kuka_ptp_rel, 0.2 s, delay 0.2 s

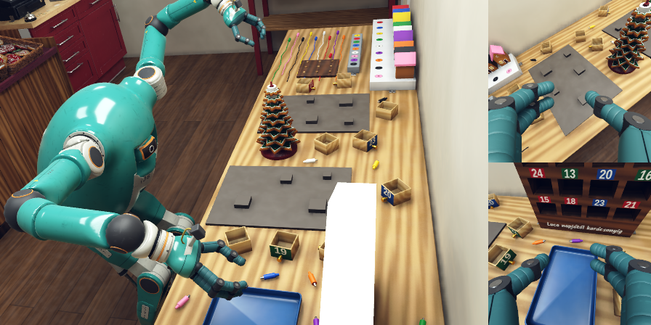R joints 48 108 -17 72 -49 44 -122, 633 -575 163, 80 19 -57, 22 -98 -1, 52, tips 0 -35 146, 12 34 147, -12 35 147. L joints 113 133 -57 111 -52 61 -118, 461 418 282, 71 -31 -63, -56 -80 -23, 39, tips 0 29 146, 12 -27 146, -12 -28 147. Torso joints 349. Base. Camera 899 -1180 866, -28 78 -56, 96 24 -14

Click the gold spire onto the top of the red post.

R: PTP_REL {A1 -0.40, A2 0.36, A3 0.00, A4 0.15, A5 0.60, A6 -0.27, A7 -0.22}
R: GRIP(52.7)
L: PTP_REL {A1 0.07, A2 0.13, A3 -0.05, A4 0.04, A5 0.09, A6 0.01, A7 -0.08}
L: GRIP(39.3)
SET_base({forward 4.4, left -29.0, turn_left -0.07})
